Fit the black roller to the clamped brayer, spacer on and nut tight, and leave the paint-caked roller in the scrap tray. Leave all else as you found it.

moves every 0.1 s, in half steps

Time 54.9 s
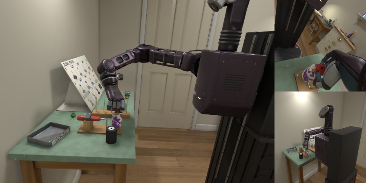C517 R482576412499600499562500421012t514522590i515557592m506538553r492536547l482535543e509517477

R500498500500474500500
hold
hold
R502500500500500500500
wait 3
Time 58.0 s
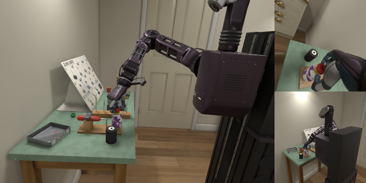C517 R483577412501600501436501423022t514515591i514564591m506536563r492534555l482533550e518501485

R496496502500618504500
R496496498500624504500e456524450
R499498494500624502500e444480412
R502500496500622500500e444438377
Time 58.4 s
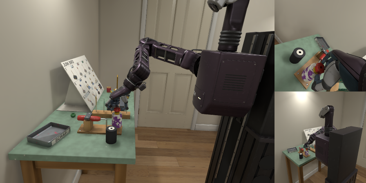C517 R482577413501600499401500489022t514515591i514564591m506536563r492534555l483533550e512508479

R502498498502622500500e454414356
R502500500502624500500e473406342
R502500500504624500500e491416342
R502498500504624500500e505426347
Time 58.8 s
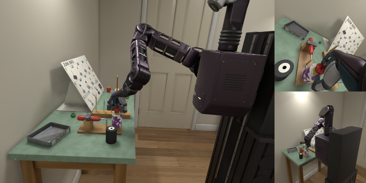C517 R482577413500600499422501562022t514515591i514564591m506536563r492534555l483533550e506492452

R502496498502624500500e510454372
R502496498500620500500
R502498496500604500500e495514452
R502500498500582498500e493516471
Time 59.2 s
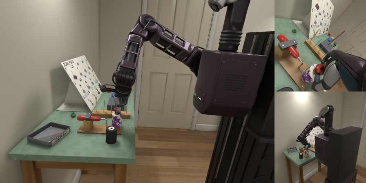C517 R483576412499600499487500599022t514515591i514564591m506536563r492534555l483533550e506488435

R502500498500546498500
R502498498500520500500
hold
hold
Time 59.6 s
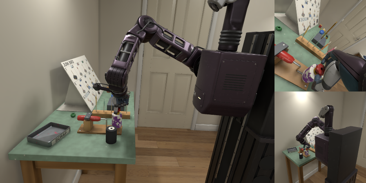C517 R483576412499600500508501600022t514515591i514564591m506536563r492534555l483533550e506489432

hold
R502500498500498500500t500505500i500495500
R502500500500496500500
Ri500495500
R502498500502496500500t500499500i501495500
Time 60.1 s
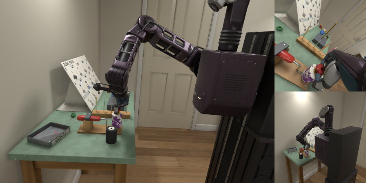C517 R483576412500600499506501600016t514519591i514559592m506536563r492534555l483533550e506489433

R502498500502494500500t500497500i501495500
R502500500500488500500i501495500
R502500498500470500500t500502499i500498499e501496512
R502500498500450500500t500507498i500495497m500500498r500500498l500500499
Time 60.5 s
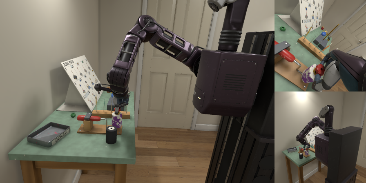C517 R483576413500600500497500600016t514517591i515555592m506536563r492534555l483533550e506488433

R500498498500422500500t500511497i501492496m500500497l500500498
R500498498500400500500t501510497i502491496r500500497
R500498500500386500500t501510497i502490496m500500497l501500498
R502498500500382500500i502489496m500500497r500500498l501500498e509494578
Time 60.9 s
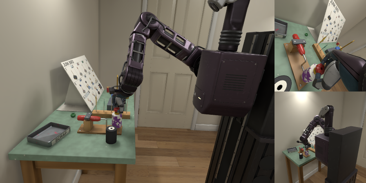C517 R483576412500600500442500581012t514521590i515555591m506536559r492534553l483533548e508484438

R500498500500382500500r500500498e502518612
R500498498498382500500m500500497r499500498l500500498e508528626
R502498498498382500500e518546641
R502500498498382502500i502489495m500500497r500500498l500500498e529570654
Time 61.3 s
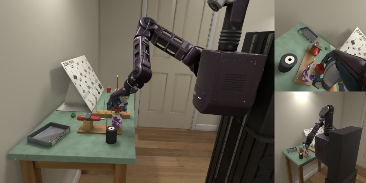C517 R482576412501600500402501519012t515521591i515555592m506536556r492533551l483533546e510488460

R502500498500380502500e539586657
R502500500500382502500e546572628
R502500500500384500500m500501499r500501498l500501499e541534578
R504500500500386498500
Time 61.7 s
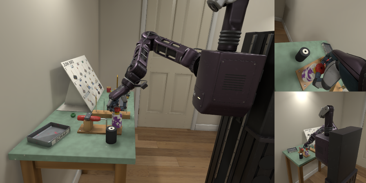C517 R482576412500600501417501445012t515522590i515556592m506537554r492534549l482533544e517500483

R504498500498412500500
R502498500498440500500
R502498500498460500500e496458466
R500498500500466500500t500507497r499501499l500501499
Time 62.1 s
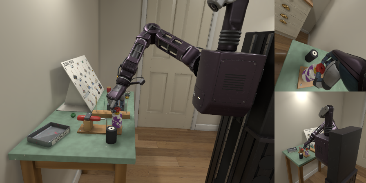C517 R482576412500600501451500413012t514522590i515556592m506537553r492534548l482534544e518490478

R500500500500468500500
R500500500500466500500
R502500500500458500500
R502500500500434498500
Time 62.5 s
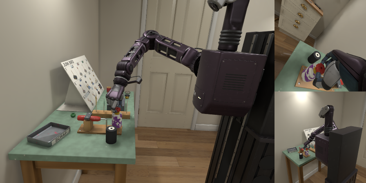C517 R482576412499600500472500404012t514522590i515556592m506537553r491535547l482535543e518501484

R502500500500410498500
R502498500500392498500e465574474
R502498500500388498500
R502498500500400498500
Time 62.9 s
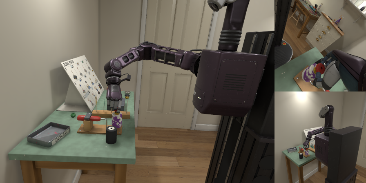C517 R482576412499600500535501406012t514522590i515557592m506537553r491535547l482535543e512515482

R502498500500420498500e464520446
R502498502500452498500
hold
hold
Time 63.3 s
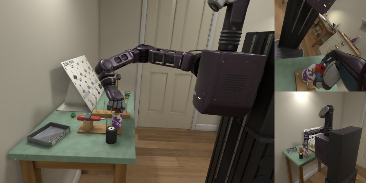C517 R482576412500600499566500425012t514522590i515557592m506537553r491535547l482535543e508518475

R502498502502500500500
hold
hold
R502500500500500500500
